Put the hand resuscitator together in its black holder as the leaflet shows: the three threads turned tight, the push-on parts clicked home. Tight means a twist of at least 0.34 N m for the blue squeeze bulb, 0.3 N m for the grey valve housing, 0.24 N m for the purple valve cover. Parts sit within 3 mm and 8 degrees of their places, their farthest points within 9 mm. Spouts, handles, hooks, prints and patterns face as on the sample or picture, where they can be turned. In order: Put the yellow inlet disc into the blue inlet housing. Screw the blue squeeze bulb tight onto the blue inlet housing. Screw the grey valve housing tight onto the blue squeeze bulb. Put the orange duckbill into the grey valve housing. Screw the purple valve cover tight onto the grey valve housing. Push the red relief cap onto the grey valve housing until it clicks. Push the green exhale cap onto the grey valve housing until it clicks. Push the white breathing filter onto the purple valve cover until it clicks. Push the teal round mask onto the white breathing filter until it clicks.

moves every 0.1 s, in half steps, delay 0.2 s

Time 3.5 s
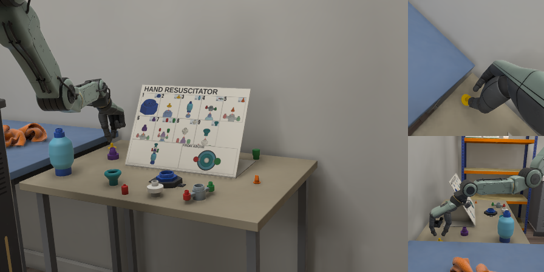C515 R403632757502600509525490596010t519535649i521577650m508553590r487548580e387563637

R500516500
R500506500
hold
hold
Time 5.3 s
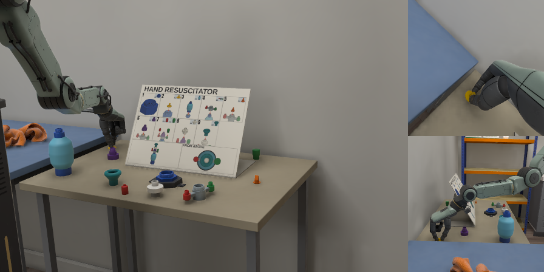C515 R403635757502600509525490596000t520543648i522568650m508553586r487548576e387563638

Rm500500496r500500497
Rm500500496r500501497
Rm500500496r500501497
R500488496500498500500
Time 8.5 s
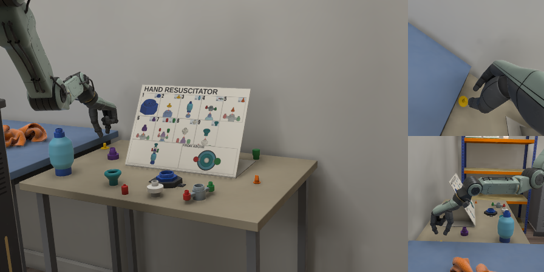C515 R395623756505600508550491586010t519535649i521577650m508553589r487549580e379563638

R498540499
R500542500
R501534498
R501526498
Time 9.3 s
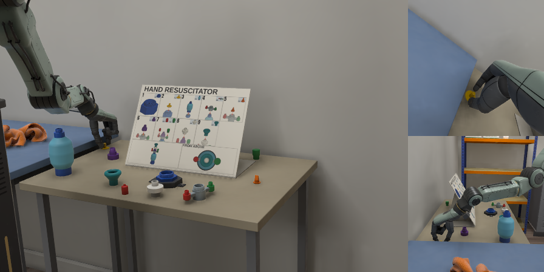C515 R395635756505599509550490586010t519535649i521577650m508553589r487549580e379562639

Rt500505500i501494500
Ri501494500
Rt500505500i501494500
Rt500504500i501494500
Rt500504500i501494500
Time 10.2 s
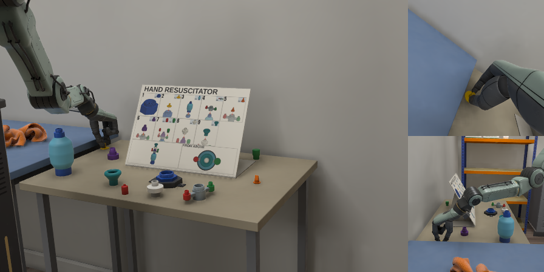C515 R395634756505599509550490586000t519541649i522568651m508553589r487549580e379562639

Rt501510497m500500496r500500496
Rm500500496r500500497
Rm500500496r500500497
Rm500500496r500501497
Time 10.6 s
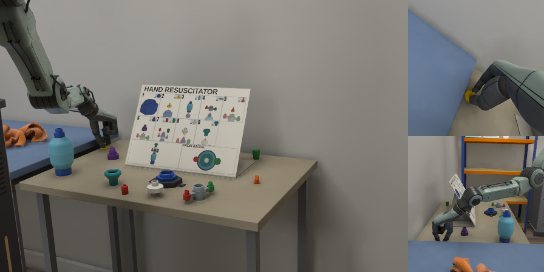C515 R395635756505599509550490586000t519542648i522567650m508553585r487549575e379562639

hold
Rt502509497m500500496r500501497
R500492500e501494498
R500480500m500501497r500501497e501482498
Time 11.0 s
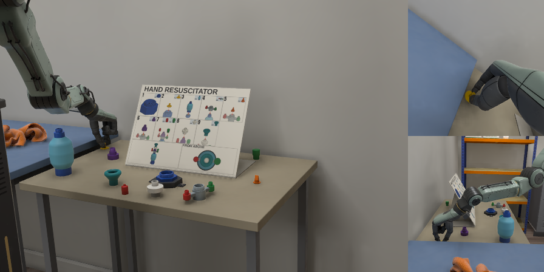C515 R395635756505599509550490586000t519542648i522567650m508553580r487550572e379562639

R500468500e500468500
R500458500e501462498
R500450500m500500499r500501499e500464496
R501456498e500464496
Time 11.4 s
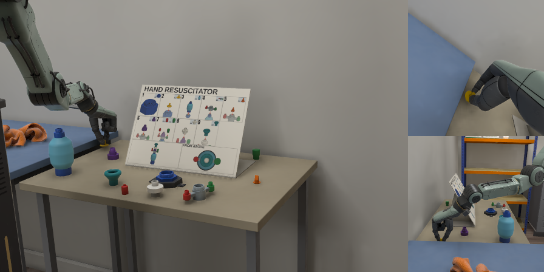C515 R395628756505599509550490586000t519542648i522567650m508554577r487551568e379556639

R500460500e501462498
R500464500e500462500
R500466500e500462500
R498464499e500462500
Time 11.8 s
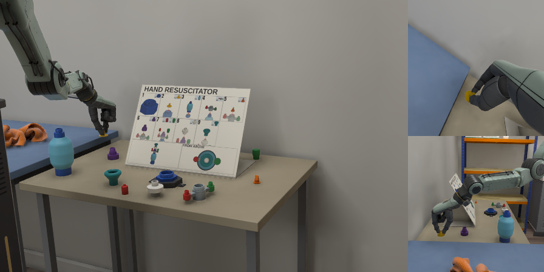C515 R395619756505599509550490586000t519542648i522567650m508554576r487552568e379548638

R500460500e501462498
R500464500e500462500
R500466500e500462500
R500464500e500462500
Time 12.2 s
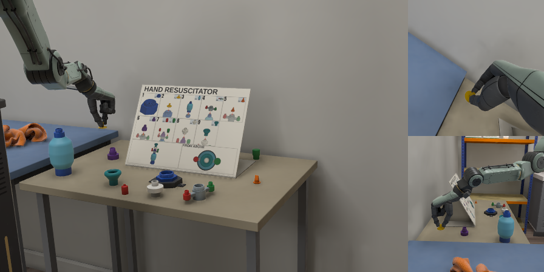C515 R395611756505599509550490586000t519542648i522567650m508554576r487552568e379540639

R500460500e501462498
R500460500e501462498
R500462500e501462498
R500470500e500460500
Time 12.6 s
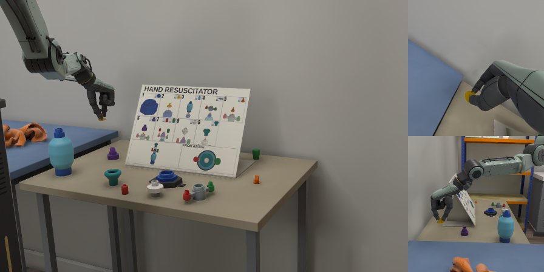C515 R395601756505599509550490586000t519542648i522567650m508554576r487552568e379532638

R500482500e501464503
R500492500e502482501
Re501498498
hold
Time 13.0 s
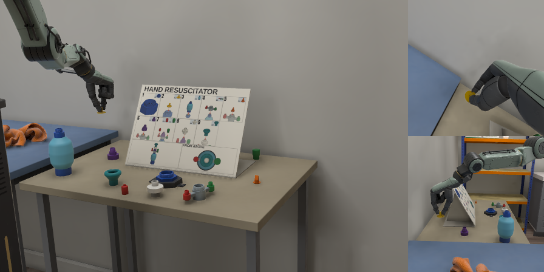C515 R395597756505599509550490586000t519542648i522567650m508554576r487552568e379525639

hold
hold
R511498474500496500500
R520498447500492500500
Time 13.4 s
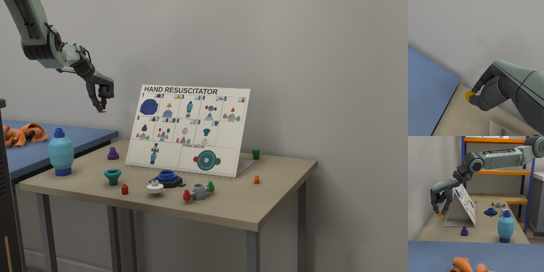C515 R395597756505599509549490587000t519542648i522567650m508554576r487552568e379525639

R530504422502490501500
R538504411502490501500t503510498
R542510406499490502500
R542512406497488501500
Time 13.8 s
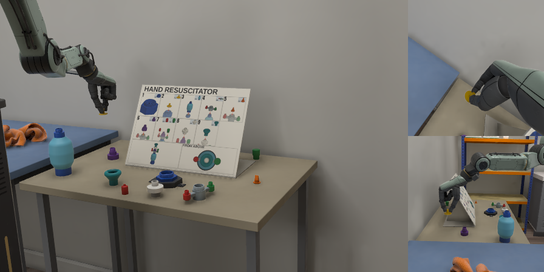C515 R401597741504599510544489589000t520542648i522567650m508554576r487552568e382537621

R544514405498486499500
R546514406500484500500
R548514410499482502500
R547514416499482502500
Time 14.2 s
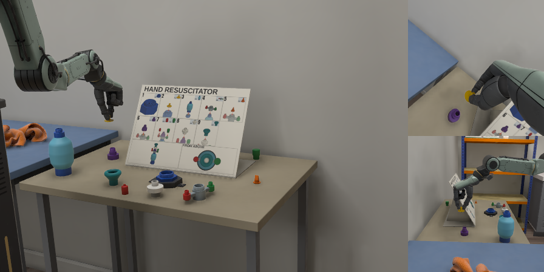C515 R411600721503599510534490594000t520542649i522567650m508554576r487552568e384545601

R546514422498482499500
R546516425498480499500
R550518423500478500500
R555520419500476500500
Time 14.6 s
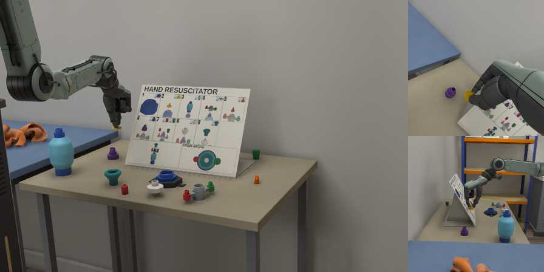C515 R422604701501599510518490598000t520542649i522567650m508554576r487552568e384548588

R560520417498476499500
R560522417497474501500
R561522420497474501500
R563522421498474499500
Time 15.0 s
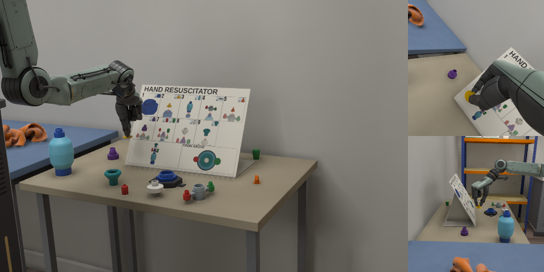C515 R435608682499599510499490599000t520542649i522567650m508554576r487552568e385548582

R565522422498476499500
R566522420498478499500
R566524420496478500500
R566524423496476500500
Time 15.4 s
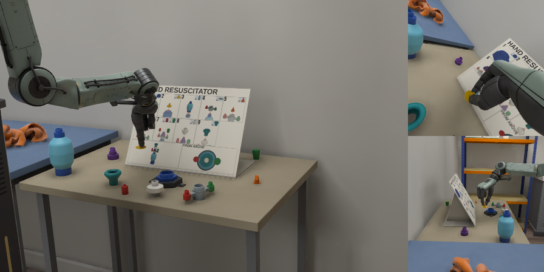C515 R448612667498599511483489598000t520542649i522567650m508554576r487552568e390548582

R564526426496476500500
R561526432496478500500
R548526447497480501500
R531526463497482501500
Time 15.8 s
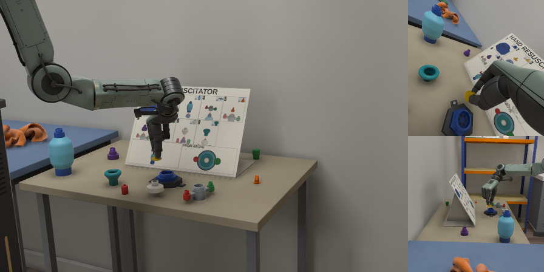C515 R461618650496599510466489593000t520542649i522567650m508554576r487552568e402545584

R517516480497488498500
hold
hold
hold
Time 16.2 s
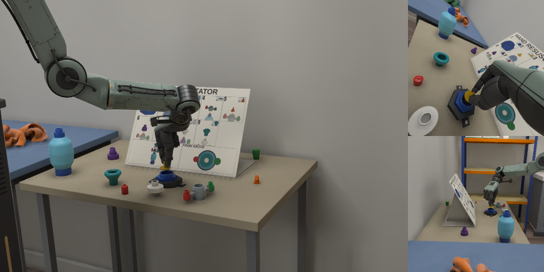C515 R466621645496600509458490590000t520542649i522567650m508554576r487552568e409543585

R500502500
R500506500
R502508501
R502510501
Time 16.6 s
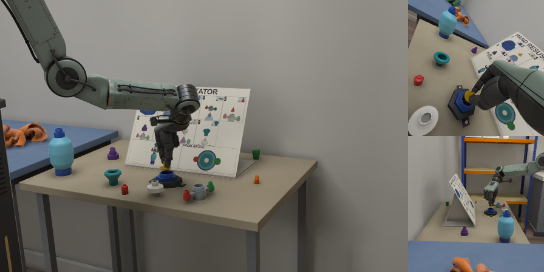C515 R466622645496600508458491590000t520542649i522567650m508554576r487552568e409543585

R500510500
R501510498
R501510498
R500510500
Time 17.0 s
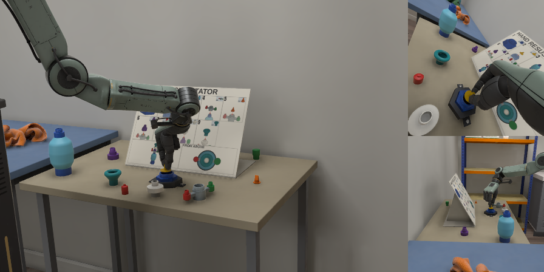C515 R466624645496600508458491590000t520542649i522567650m508554576r487552568e410543585

R500510500
R500510500
R500510500
R500510500
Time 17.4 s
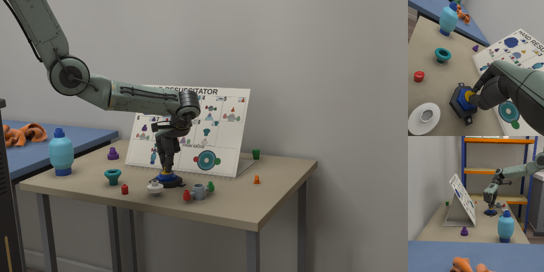C515 R466627645496600508458491590000t520542649i522567650m508554576r487552568e411543586

R500510500
hold
Rt501509497
hold
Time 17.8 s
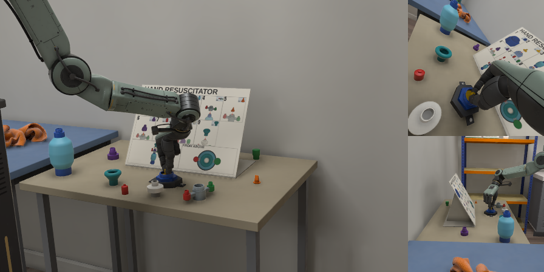C515 R466628645496600508458491590000t521543649i522567651m508554576r487552568e412542586

hold
Rt500505498i500495498
Rt500501500i500499500
Rt500499500i500501500
hold
Rt500498500i500502500
Ri500502500
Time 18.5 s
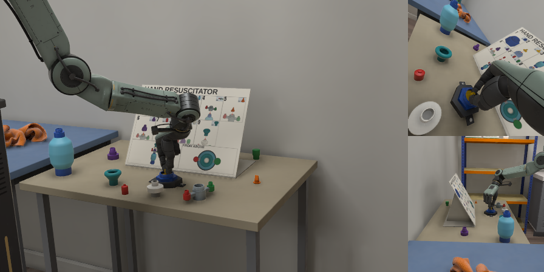C515 R466628645496600508458491590000t520542648i522568650m508554576r487552568e412542586

Rt500494500i499506500
Rt499490501i498511500m500499506r500498505
Rt499488501i498513500m500499505r500499506
Rt499487502i498513501m500499509r500499506
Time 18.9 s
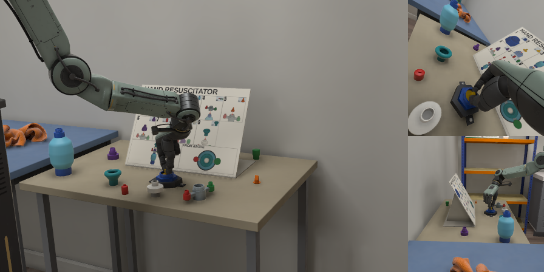C515 R466628645496600508458491590001t521541647i522570649m508553579r487550570e412542586

R500502500t499485502i498514502r500499506
R500502500t498484502i498510501m500501505r500499506
R501496498t498481501i499502500m500500503r500499505
R500488496t498480502i500499500m500500503
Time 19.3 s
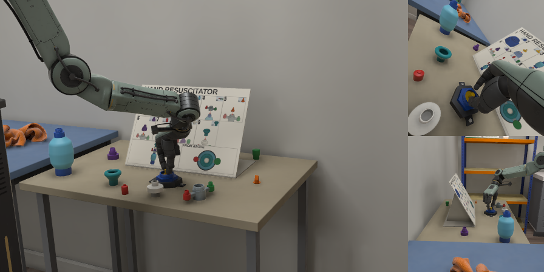C515 R466628646496600508458491590012t521537647i520584650m508553586r487549577e412542586

R500482496t498479501i500501500
R502476497t499480501
R500476500t501500500
Rt501511500
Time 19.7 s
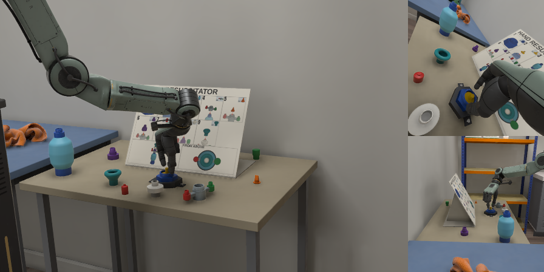C515 R466623645496600508458491590037t518513649i520585650m508552589r487549580e410543585

Rt501513500
R500500500
hold
Rt500501500i500502500m499500501
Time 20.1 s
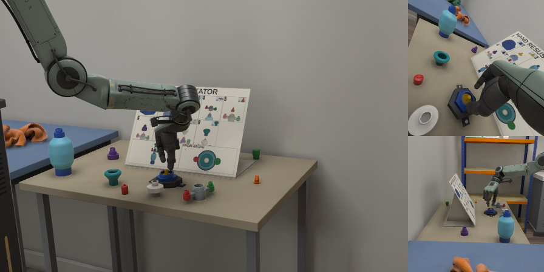C515 R466622645496600508458491590025t520525649i520585650m508553589r487549580e409543585

Rt500493502i501511502m499502509
Rt499479502i502520502m498513537
Rt500469500i505531500m498547556
Rt500470497i509528498m498562547
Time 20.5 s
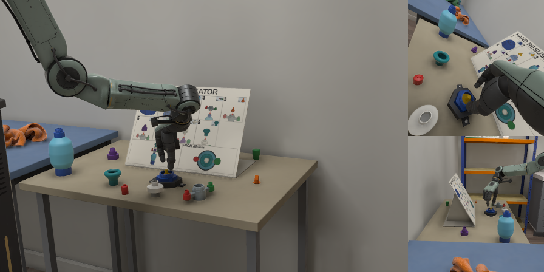C515 R466622645496600508458491590048t519512651i521602652m507558615r487549580e409543585

Rt501481496i508518497m502556522
Ri506507498m503531503
Rt500497499m502514499
Ri501501500
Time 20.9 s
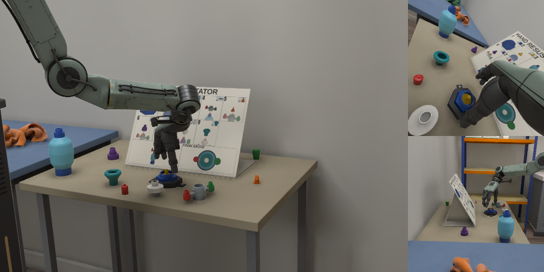C515 R466622645496600508458491590115t520488648i530625649m508622650r487549580e409543585

Rm500502500
hold
hold
R484482504498498499500t500508501i500498500m500496500
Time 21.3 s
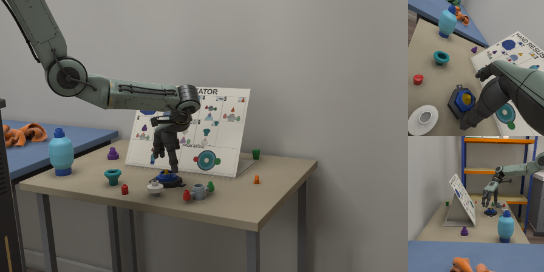C515 R466622645496600508458491590115t519487647i531624650m508626650r487549580e409543585

R465464512498496499500t500511501i500495500m500493500
R443460522498494499500t500513501i500493500m500490500
R425462528498494499500t500511500i500494498m500490500
R414464531498494499500t500511500i500495498m500489500
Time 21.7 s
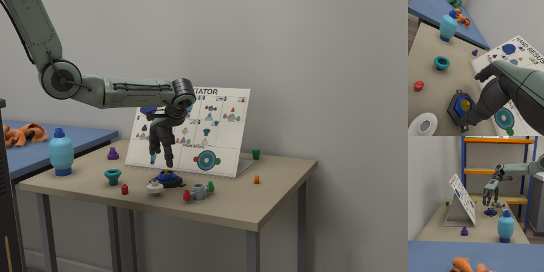C515 R457615648497600507455493589097t520500649i531615652m508617650r487549580e402545584

R412466532498494499500t500511500i500495499m500489500
R412468532500494500500t500511500i500493500m500489500
R412468532499494502500t500511500i500490500m500489500
R411466533499494502500t500510500i500489500m500489500
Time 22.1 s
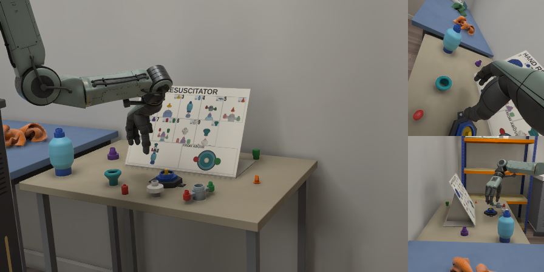C515 R440608654498600505452495587076t519512649i530608650m508605650r487549580e389548580

R412466534500496500500t500508500i500489500m500489500
R412468532500496500500t500501500i500489500m500495500
R412470532499496502500t500501500i500495500m500496500
R411470533499496502500t500501500i500495500
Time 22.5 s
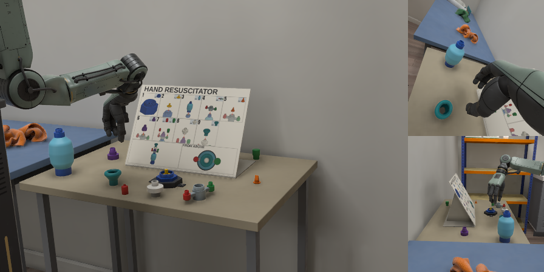C515 R418600662499600503448497585052t520521649i530593650m508592650r487549580e380549576

R411470533498496499500t500502500i500499500m500498500r500500499
R411470533t500499500r500499500
R412472532499498502500t500501500i500499500
R414476531499496502500
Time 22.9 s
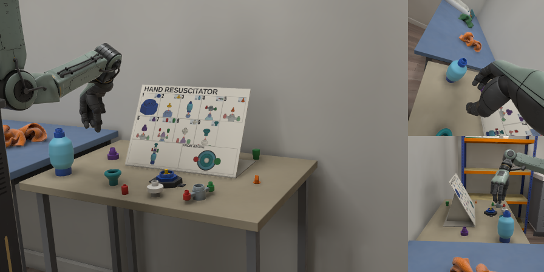C515 R401594669500600502446499584049t520522649i530591650m508590650r487549579e377549572

R419480531500496500500t500501500
R422486530500498500500r500501500
R427492529500496500500
R443504522
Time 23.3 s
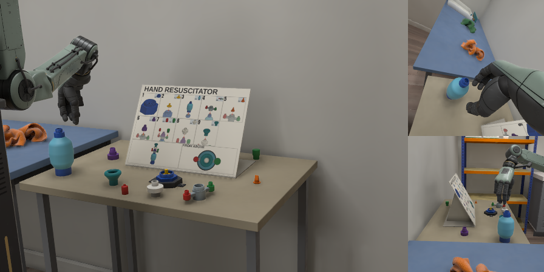C515 R382589675501600500445500583048t520522649i530590650m508590650r487548580e377549572

R460514516499496502500
R480512507
hold
R500500500502500501500
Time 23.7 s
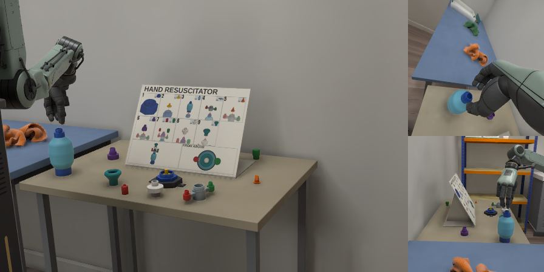C515 R373591678501600499442501582048t520522649i530590650m508590650r487549580e378549574

hold
R502502501
R503516502
R502530504502500501500
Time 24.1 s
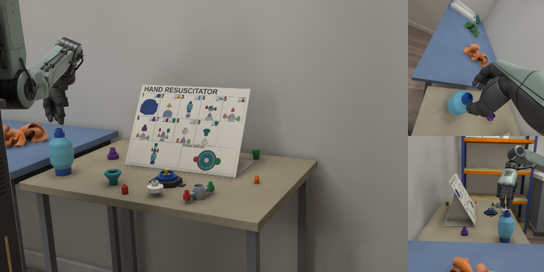C515 R373592679501600500442500582048t520522649i530590650m508590650r487549580e378549574

R502540501
R503542499
R500536500
R500526500
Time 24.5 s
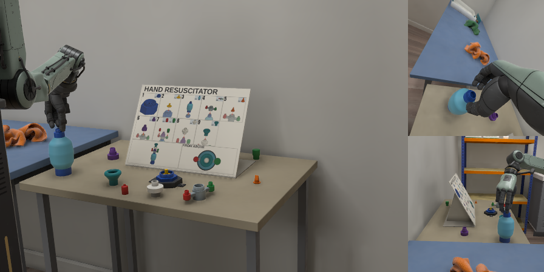C515 R373600679500600500442500582048t520522649i530590650m508590650r487549580e378549573

R498514499
R500504500
hold
Rt500502500i500498500m500499500
